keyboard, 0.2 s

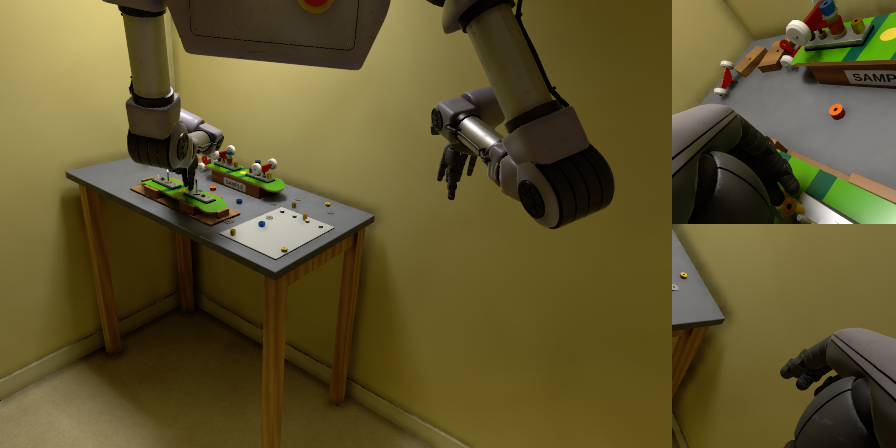R 285 343 979, 0 100 0, 9 0 100, 96, tips 15 -12 123, 26 105 124, 5 106 125, -16 106 122, -40 102 103. L -386 499 1258, 0 100 0, 41 0 -91, 15, tips 15 -32 125, 22 -62 125, 5 -62 125, -11 -41 63, -27 -38 57. Base. Camera 1348, 4 43 90, 100 -8 0

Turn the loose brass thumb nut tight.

L> x3 thumb 0 -2 0 index 0 1 0 middle 0 2 0 ring 0 0 1 little 0 0 1
